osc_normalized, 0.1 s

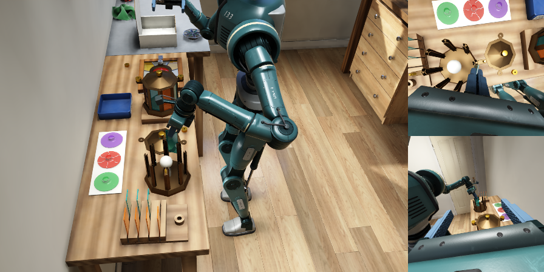R 347 -159 387, 3 100 -7, 100 -3 8, 110. L 343 373 175, 36 -14 -92, -35 -94 0, 2. Base. Camera 286 1304 1033, -4 -73 -69, -100 6 0

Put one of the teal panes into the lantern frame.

[0.000, 0.000, 0.000, 0.000, 0.000, 0.000, -1.00, -0.002, -0.002, -0.077, 0.000, 0.000, 0.000, 0.93, 0.000, 0.000, 0.000]
